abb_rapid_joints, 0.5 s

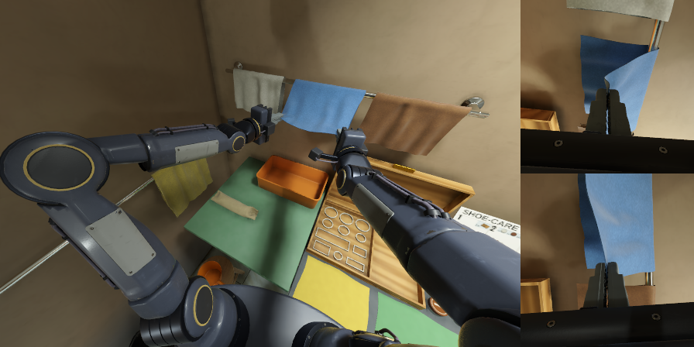R joints -90 29 -79 115 15 -21 -94, 560 -97 444, 99 8 -9, 9 0 100, 2. L joints 19 16 35 103 -30 -12 -90, 614 104 446, 88 -45 -10, 9 -4 99, 2. Torso joints 580. Base. Head 15 45. Camera 51 21 736, 68 18 -71, 26 -97 0
T_ROB_R: MoveAbsJ [-90.0,29.0,-79.0,115.2,15.0,-21.5,-94.4], vmax, fine, tool0;
T_ROB_R: g_MoveTo 1.9;
T_ROB_L: MoveAbsJ [18.7,16.4,35.0,102.8,-29.8,-12.1,-90.3], vmax, fine, tool0;
T_ROB_L: g_MoveTo 2.0;
Set_torso [580.0];
Set_base [0.0,0.0,0.0];
Set_head [14.9,45.1];

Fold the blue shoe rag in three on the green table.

T_ROB_R: MoveAbsJ [-110.2,36.4,-100.7,110.9,21.0,9.2,-94.7], vmax, fine, tool0;
T_ROB_R: g_MoveTo 2.9;
T_ROB_L: MoveAbsJ [41.6,8.2,63.1,101.6,-28.8,13.1,-87.3], vmax, fine, tool0;
T_ROB_L: g_MoveTo 3.0;
Set_base [-0.2,0.0,0.0];
Set_head [15.1,45.0];
